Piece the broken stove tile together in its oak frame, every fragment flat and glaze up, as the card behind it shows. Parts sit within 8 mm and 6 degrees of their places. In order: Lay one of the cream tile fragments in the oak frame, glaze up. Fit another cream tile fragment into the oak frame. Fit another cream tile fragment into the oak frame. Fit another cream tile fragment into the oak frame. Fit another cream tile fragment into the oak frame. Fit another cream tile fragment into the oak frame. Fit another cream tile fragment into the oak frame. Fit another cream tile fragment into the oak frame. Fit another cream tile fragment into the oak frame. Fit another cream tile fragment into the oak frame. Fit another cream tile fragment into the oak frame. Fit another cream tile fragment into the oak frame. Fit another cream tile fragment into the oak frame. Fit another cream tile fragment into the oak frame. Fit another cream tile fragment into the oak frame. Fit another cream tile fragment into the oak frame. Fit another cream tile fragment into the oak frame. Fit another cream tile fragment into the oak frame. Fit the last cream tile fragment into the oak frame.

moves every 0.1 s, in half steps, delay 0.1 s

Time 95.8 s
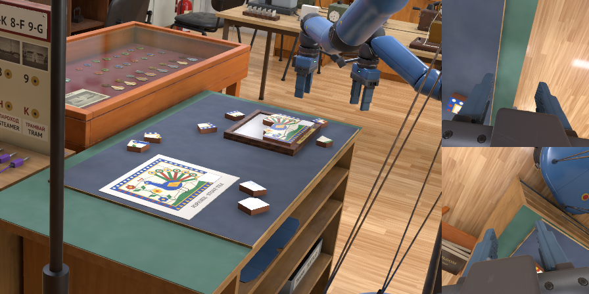C522 R625661753500600500533500406055e679627699 L581661770500600500542500591061e593592692

hold
hold
L495500495500504500495
L486500486500512500500
L464500465500530500500
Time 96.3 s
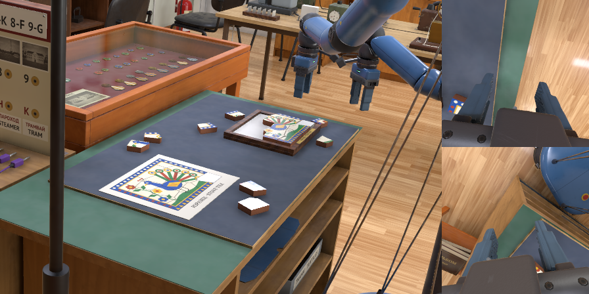C522 R625661753500600500534500406055e679627699 L580661769500600500544500590061e593593691

L444500447500546500500
L426500430500560500500
L417500423500568500500
L414500418500572500500
L412500418500574500500
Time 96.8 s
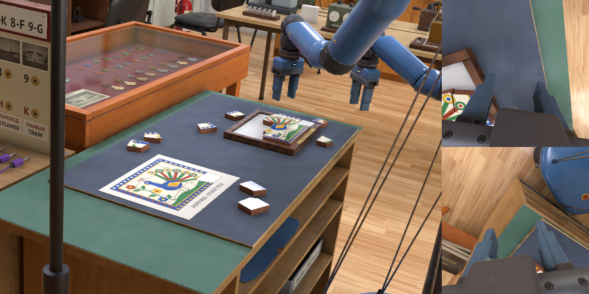C522 R625661753500600500534500406055e679627699 L562661752500600500583499556056e587605678

L412500418498574502500
L414500418498574502500
L414500418500574500500
L412500418500572500500
L414500418500572502500
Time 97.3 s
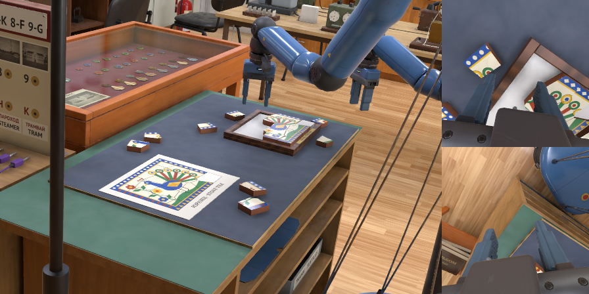C522 R625661753500600500533500406055e679627699 L538661730501600500599499490056e580613663

L411500420500574502500
L414500418498574500500
L415500421498572500500
L422504430500566502500
L435512441500556502500
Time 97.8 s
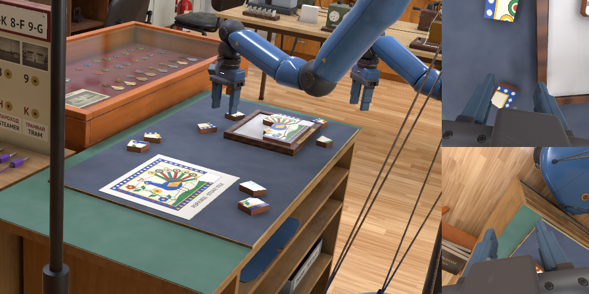C522 R625661753500600500534500406055e679627699 L514662708501600500571499430056e572614654

L459526460500536502500
L478538479500518500500
L493534493500508500500
L500520500
L502508500
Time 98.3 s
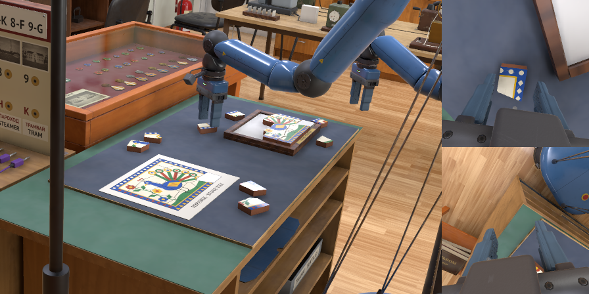C522 R625661753500600500533500406055e679627699 L506669700501600500552500415056e568614650

hold
hold
L501504506
L502510512500502500500
L503512510
L502510502500500500489
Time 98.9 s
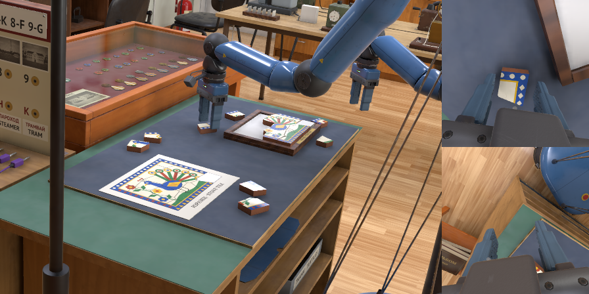C522 R625661753500600500534500406055e679627699 L506671701500600500552500414056e568614651

L500506500
hold
hold
L500498498500500500460
L500500498500500500460
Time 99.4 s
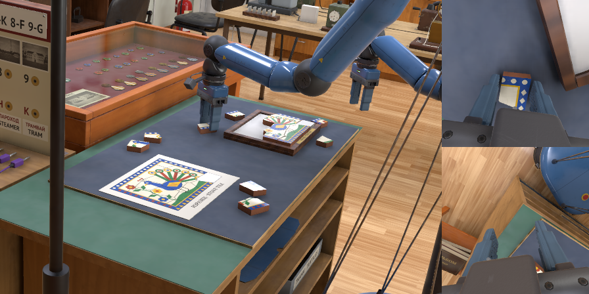C522 R625661753500600500534500406055e679627699 L506672702500600500552500414045e568614651

L500500500500500500490
L500500500500500500490
R500500498500500500503 L500498500500500500490
R495500493500498500500 L500492500500502500500
R490498483500494500500 L502482500
R475498457500484500500 L504466502500496500500
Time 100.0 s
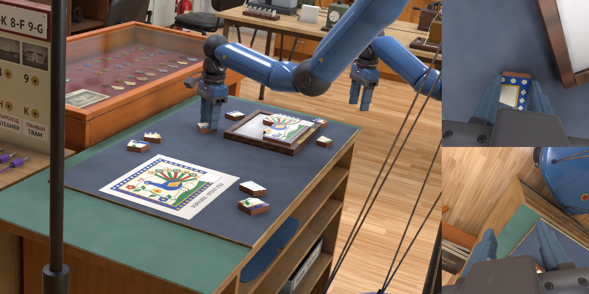C522 R624661752500600500535500406058e679627699 L506671702500600500551500414038e568614651

R460500430500474500500 L509454507500488500500
R447500411500466500500 L522456519500468500500
R440500398500462502500 L537468529500448500500
R437500393500460502500 L548484538498432500500
R435498393498460500500 L553494543498424500500
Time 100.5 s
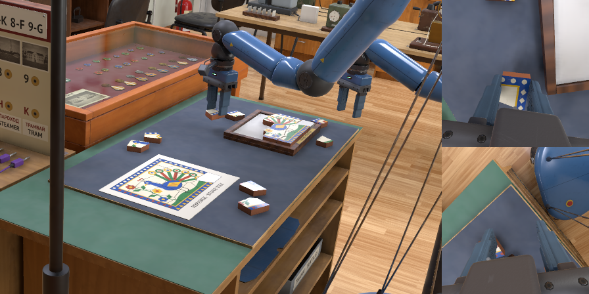C522 R612662730500600501560501420058e681627698 L512662707500600500574500433038e570614653

R435498393498460500500 L552498547500420500500
R437500393498460500500 L553500545502418500500
R442504402498464502500 L555500545500418500500
R452512419498470502500 L555500545500418500500
R468526448500480502500 L555498545500418500500
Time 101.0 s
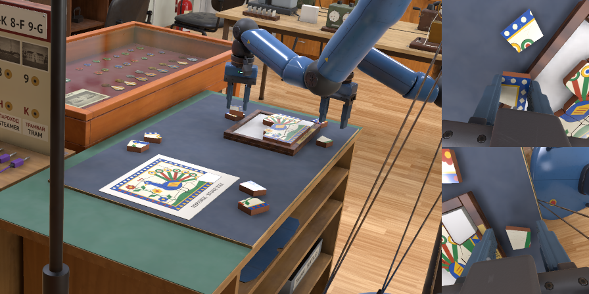C522 R595662702500600501584500446058e673627699 L527661720500600499600500503038e576614657

R483538472500490502500 L557498546502416500500
R493534489 L556498548502416500500
R498520498498500500500 L553500545500420498500
R500508500 L547502540500428498500
L540504533500438500500
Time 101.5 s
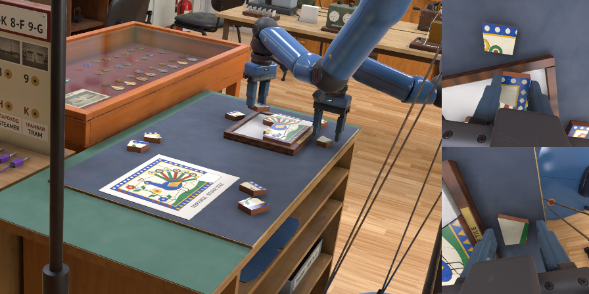C522 R592670696500600500588500452058e670626698 L542661732500600499570500572038e581613663

R500500500 L525504521502460500500
L515504510502480500500
L506504503500490500500
hold
hold
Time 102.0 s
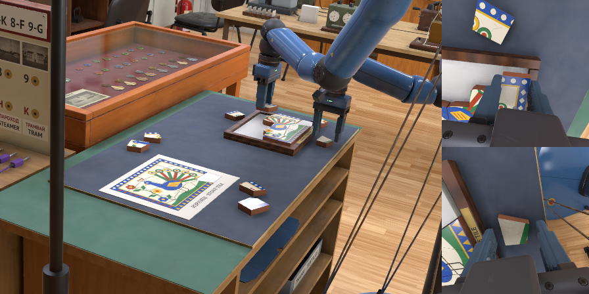C522 R592670696500600500588500452058e670626698 L547663736500600500548500588038e583613665

hold
L502500500
L504506501
L504510501
L502510498500498500500
L502510498
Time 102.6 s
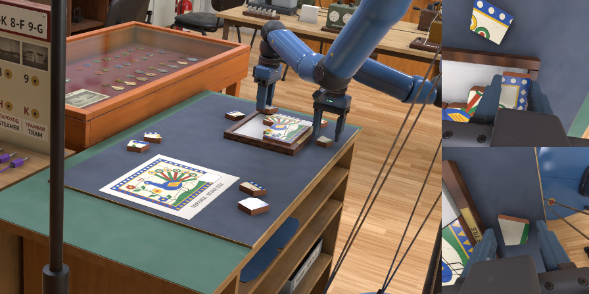C522 R592670697500600500588500452058e670626698 L548664736500600500548500588038e583613665

L502508496
L501508496
L500508498
L500510498
L500510500
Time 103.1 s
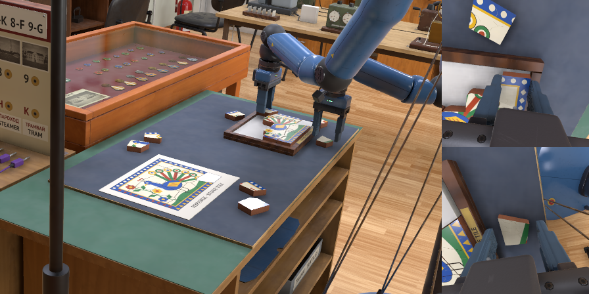C522 R592670696500600500588500452058e670626698 L548667736500600500547500588038e583613664

L500508500
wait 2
L502500500500500500510
L502500500500500500507
L500500500
hold
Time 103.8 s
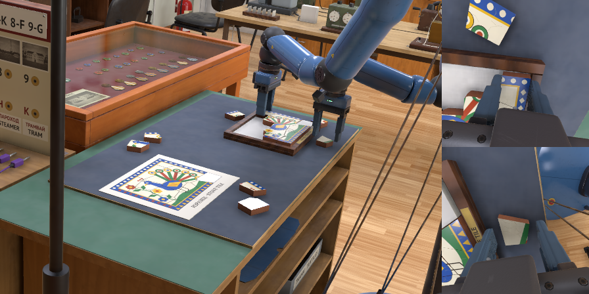C522 R592670697500600500588500452058e670626698 L548669736500600500547500588038e584613664

hold
L500494500
L500486500
L494474501500502500500
L486464500500504500521
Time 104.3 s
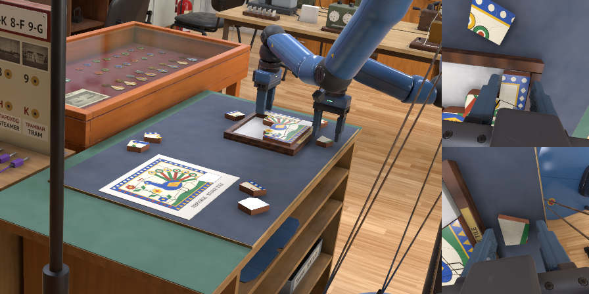C522 R592670697500600500588500452058e670626698 L548667736500600500547500588045e583613664

L462470501500508500500
L431484501500514500500
L415502503500518500500
L413516503500518500500
L433532502500514500500
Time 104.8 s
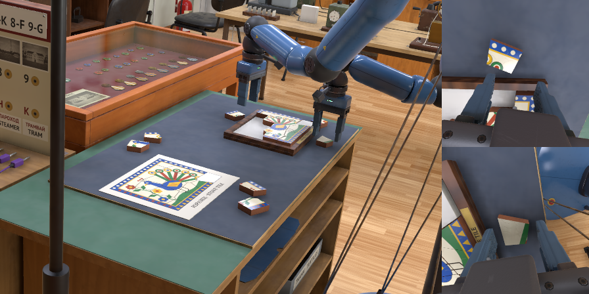C522 R592670696500600500588500452058e670626698 L532663736500600500557500582064e576608668

L462546499500508500500
L486542500
L498526500
L502512500
hold
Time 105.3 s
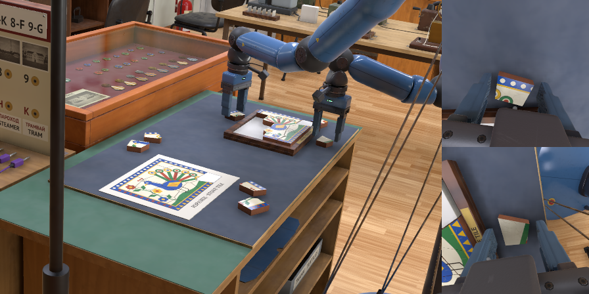C522 R592670697500600500588500452058e670626698 L525672736500600500561500579066e570603672

hold
L500500500500502500460
L500500498500502500460
L500498500500500500460
hold
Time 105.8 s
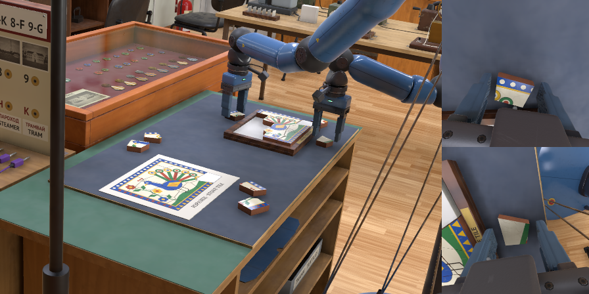C522 R592670697500600500588500452058e670626698 L525672736500600500562500578066e570603672

L500500500500500500460
L500500498500500500490
L500500500500500500490
L500492500500500500490
L500480500
L504464497500498500500
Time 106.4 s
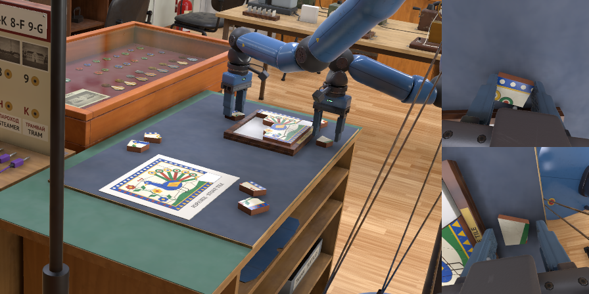C522 R592670697500600500588500452058e670626698 L524672736500600500562500579049e570603672

L513448494500494500500
L531454482500482500500
L548472470500470500500
L561492461500464500500
L563502462500462500500
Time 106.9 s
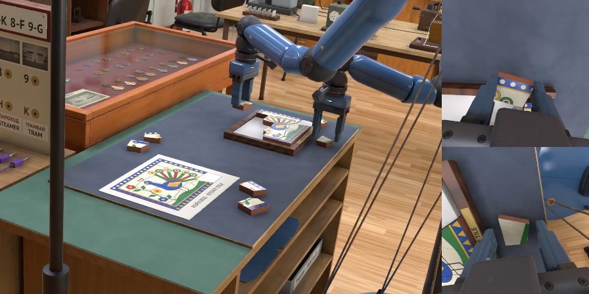C522 R592670697500600500588500452058e670626698 L531662733500600500551500586049e575609666

L548506470498472500500
L527506481498484498500
L513504494500492498500
L504504499
L500500500
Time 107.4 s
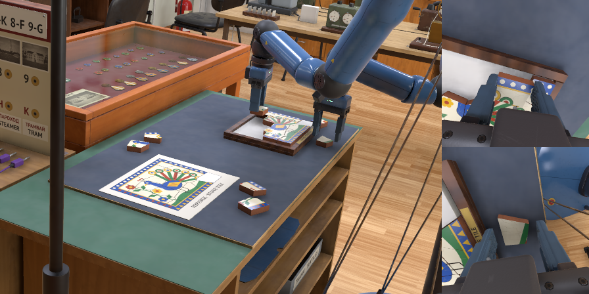C522 R592670696500600500588500452058e670626698 L541663726500600500531500595049e582616658

hold
hold
hold
R500502500 L500500500
R502506500 L500504502
R502508500 L500508502
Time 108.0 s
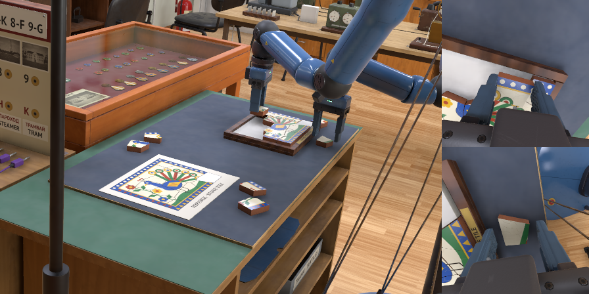C522 R592670697500600500588500452058e670626698 L541663726500600500531500595049e582616658

R502510498 L500510500
R500510498500500500488 L500510500
L500508500
R500500500500500500460 L502508500
R500500500500500500460 L504508501
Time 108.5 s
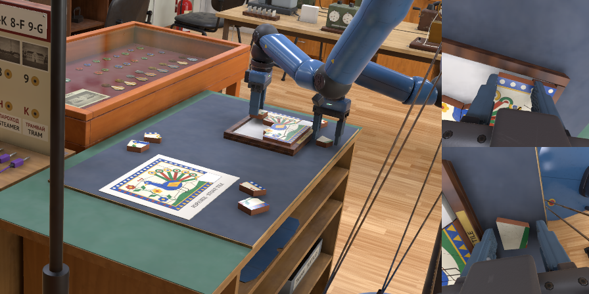C522 R592672696500600500588500452055e671626698 L541666726500600500531500595049e582616658

R500500500500500500460 L504508501
R502500500500500500490 L502508500508500499500
R502500500500500500490 L500508500515500496500
R500500500500500500490 L500504498511500495500
L500500500
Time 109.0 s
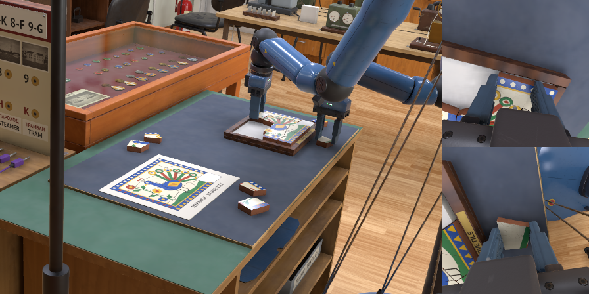C522 R592672696500600500588500452039e671626698 L542668726502600507531493595049e583617656

hold
hold
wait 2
L500500500500500500510
L500500500500500500506
hold
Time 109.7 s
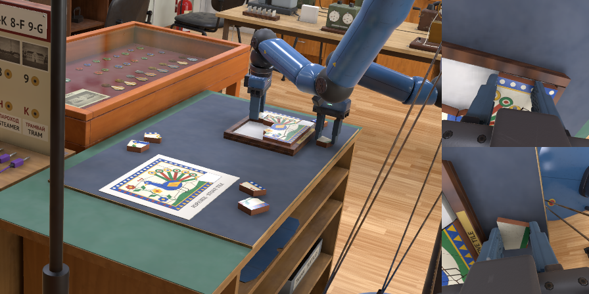C522 R592672696500600500588500452039e671626698 L542668726503600507531492595049e583618655

hold
L500496498498500502500
L499490496492500503500
R500498500 L497482494485500504500
R500490500 L493472493
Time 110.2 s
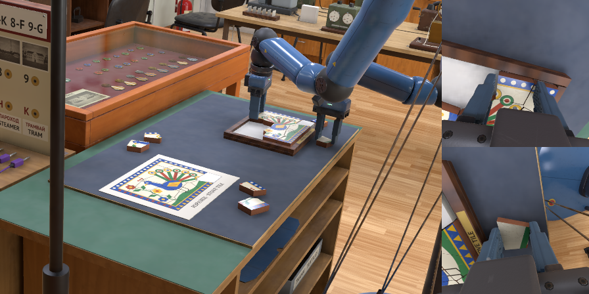C522 R592672696500600500588500452039e671626698 L542667726501600504531495595055e583617656

R500478500500498500500 L482468484498498502505
R494462501500492500500 L457478460
R485456504500484500500 L435490439500496500500
R467460508500466500500 L417498427500494500500
R450472514500446500500 L405500419500494500500
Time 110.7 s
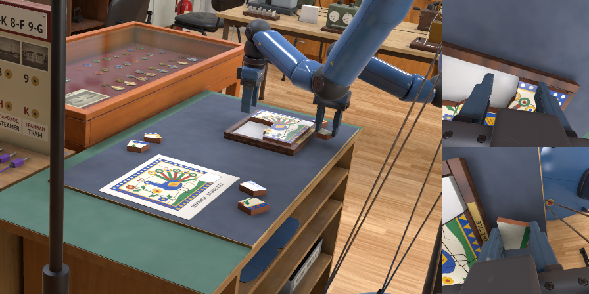C522 R591665697500600500591500458039e668626698 L533661718500600500529500596060e580617655

R437484518500430500500 L402500415498494500500
R431494521500422500500 L404500415498494500500
R428498523502420500500 L404500415500494500500
R431500521502420502500 L406498415500494502500
R431498521500420502500 L404498415500494502500
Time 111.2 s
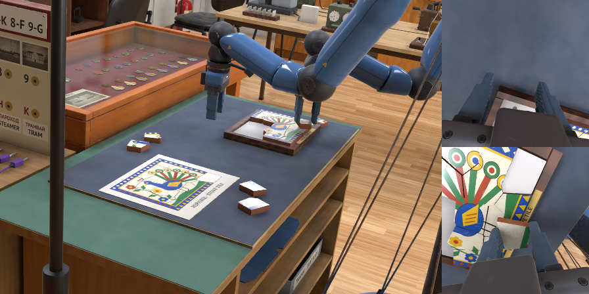C522 R574661702500600500598500521039e651622699 L507662695501600500523500597060e569616647

R428498523500418500500 L404500415500494500500
R429498521500418500500 L404498417500494502500
R431500521500422500500 L404498415498492502500
R439502518500430502500 L404498415
R452502516502444502500 L407502420500494500500
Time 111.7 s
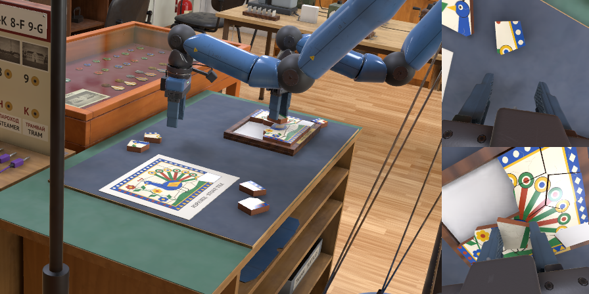C522 R554661708500600500556500583039e633614702 L480661671500600500517500598060e554609642

R471504508502466500500 L421512427500494502500
R487504504500482500500 L435524441500496502500
R496502501 L460538465
L482542486500498502500
L494534497
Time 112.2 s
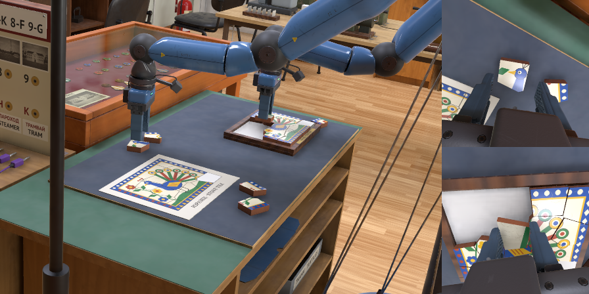C522 R547663710500600500529500596039e626609703 L460667654501600500514500599060e537595636

L498520500
hold
hold
L502498500500500500460
R502502498 L502500502500500500460
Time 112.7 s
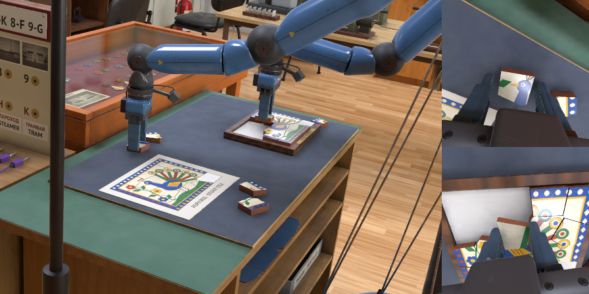C522 R547663710500600500529500596039e626609703 L459672653500600500513500599060e535592637

R502506498 L500500502500500500460
R500510500
R500510500
R502508500 L500498498500500500460
R502508500 L500498500500500500490
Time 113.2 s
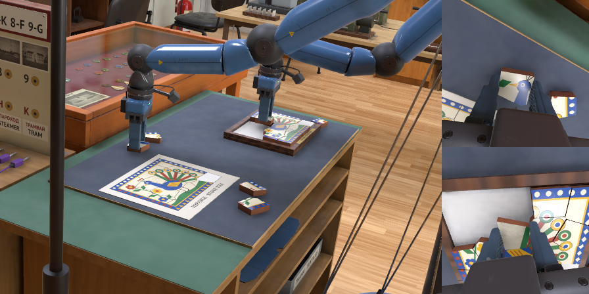C522 R547665710500600500529500596039e627609703 L460672653500600500513500599043e535592637

R504508502 L502498500500500500490
R504508502 L502498500500500500490
R504506501506500499500
R500506498515500496500 L500500500
R500506498517500496500
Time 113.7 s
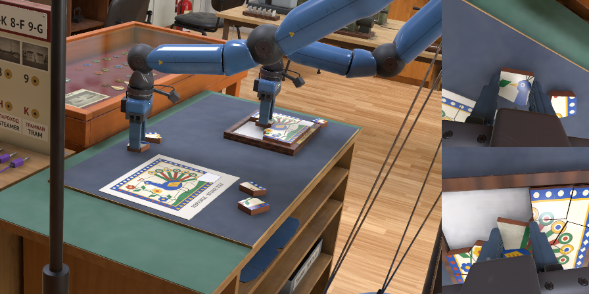C522 R548667711500600502530498596039e627610703 L460672653500600500513500599043e535592637

R500502498510500497500
hold
hold
hold
hold
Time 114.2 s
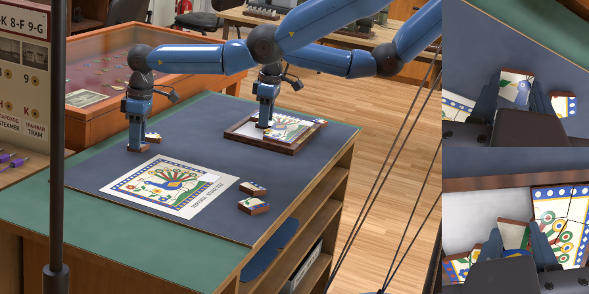C522 R548668710503599510529490595039e626609701 L460672653500600500513500599043e535592637

R500500500500500500510
R500500500500500500506
hold
hold
R500498500
hold
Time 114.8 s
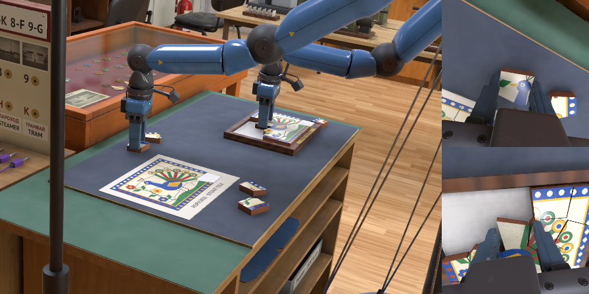C522 R548668710503599510529490595045e626609701 L460672653500600500513500599043e535592637

R500498500498500502500 L500496500
R501492496487500504500 L500488500
R502482496481500506500 L502478500
R508470503488502502500 L509464505
R523468513496506501506 L525456513500502500500
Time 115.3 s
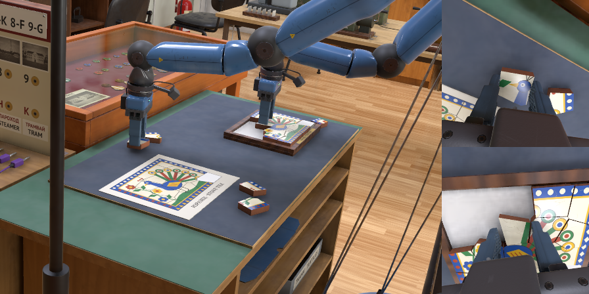C522 R548665710500600501530499595045e627610702 L460669653500600500513500599043e536593636

R549478526500514500500 L551460529500504500500
R577492544500522500500 L577470542500504500500
R597498559500530500500 L600484555500506500500
R607500564500534500500 L611494563500508498500
R609500564500534498500 L615500565500508498500
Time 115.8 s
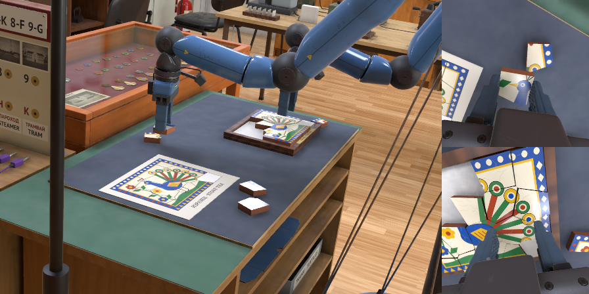C522 R566661721499600500548500588051e641618705 L478661664499600500517500599043e552608638

R605504562500532498500 L613502565500506498500
R594514556500530500500 L613502565500506498500
R577526546500524500500 L611502563500508500500
R547542528500514498500 L611502563500508500500
R523548513500508498500 L613502565500508498500
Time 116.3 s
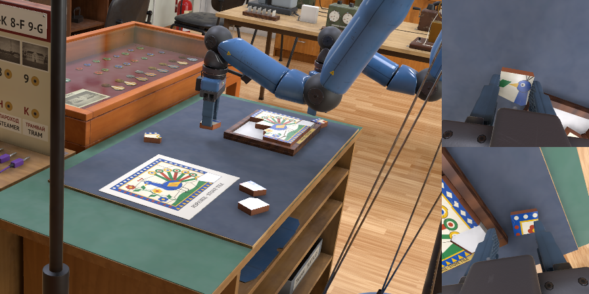C522 R591665736499600500569501572051e662625706 L509661681499600500524500597043e574619640

R509536505 L613502565500508498500
R502520500 L607502562500506498500
L598504555500506498500
R500500500 L579506544
L549506528500504500500
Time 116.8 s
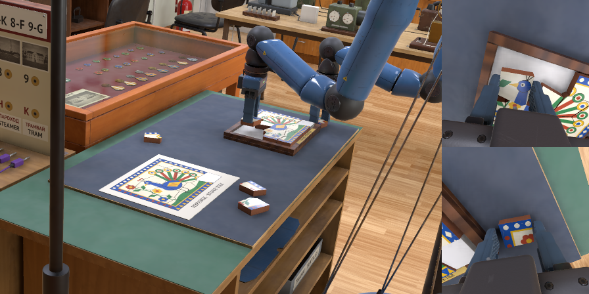C522 R593672737500600500571500571051e665625705 L537662697500600500530501596043e588623640

L524506515
hold
hold
hold
hold
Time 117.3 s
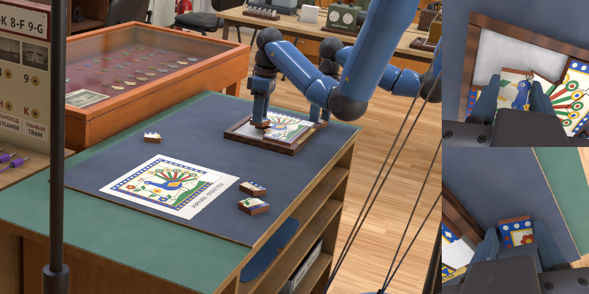C522 R592672737500600500571500571051e665625705 L542663700500600500531500595043e590624640

L500500500
L500504500
L500508500
L500510498
L502510500
L504508502
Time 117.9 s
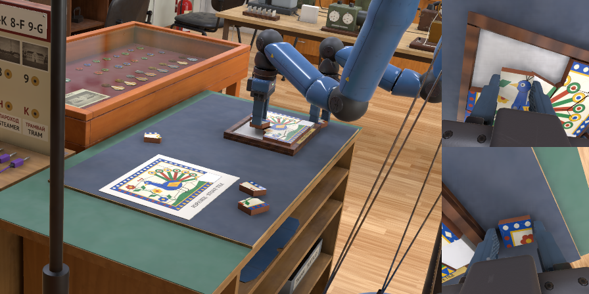C522 R593672737500600500571500571051e665625705 L542664700500600499531501595043e591624639

L506506503
L508508501
L508508501
L504506501508500497500
L502506500517500496500
